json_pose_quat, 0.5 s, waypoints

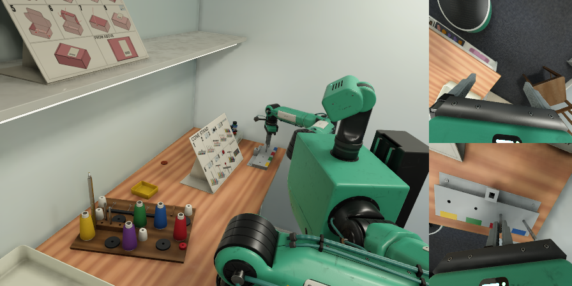R 18 -901 90, -1 -1 -100, 1 -100 1, 7. L 432 489 384, 0 0 -100, 0 100 0, 110. Base. Camera 515 779 881, -9 -90 -43, -99 6 8
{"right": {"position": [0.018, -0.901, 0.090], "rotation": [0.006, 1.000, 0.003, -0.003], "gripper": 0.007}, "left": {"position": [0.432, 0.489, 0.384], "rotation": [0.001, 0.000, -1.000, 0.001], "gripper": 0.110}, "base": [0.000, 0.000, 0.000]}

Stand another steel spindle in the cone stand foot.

{"right": {"position": [0.019, -0.902, 0.082], "rotation": [0.002, 1.000, 0.003, -0.001], "gripper": 0.018}, "left": {"position": [0.432, 0.487, 0.386], "rotation": [0.001, 0.000, -1.000, 0.000]}}
